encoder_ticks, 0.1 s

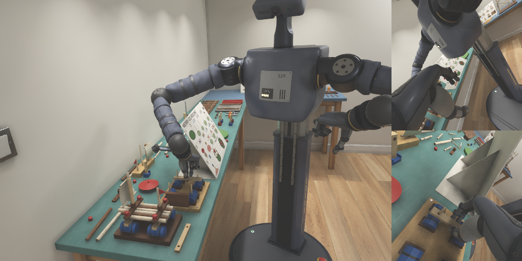R joints 67 48 -97 102 90 -101 -148, 357 -274 65, -2 3 -100, -91 -42 1, 11, tips 16 33 124, 24 59 125, 7 59 125, -10 43 56, -22 42 51. L joints 33 79 -36 124 141 -87 -84, 265 231 292, -22 -32 -92, 52 76 -39, 61, tips 16 -9 124, 24 -85 125, 6 -85 125, -10 -40 66, -21 -39 59. Torso joints 728. Base. Camera 1087 398 620, -72 -60 -33, -62 78 -7
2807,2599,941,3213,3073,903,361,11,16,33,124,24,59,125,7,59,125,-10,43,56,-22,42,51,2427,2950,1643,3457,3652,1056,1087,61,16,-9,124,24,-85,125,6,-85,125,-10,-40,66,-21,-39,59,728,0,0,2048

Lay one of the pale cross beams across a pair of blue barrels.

2806,2599,941,3213,3072,903,361,14,16,31,124,24,61,125,7,61,125,-10,43,56,-21,41,51,2427,2950,1643,3457,3652,1056,1087,61,16,-8,124,24,-85,125,6,-85,125,-10,-40,66,-21,-40,58,728,0,0,2048
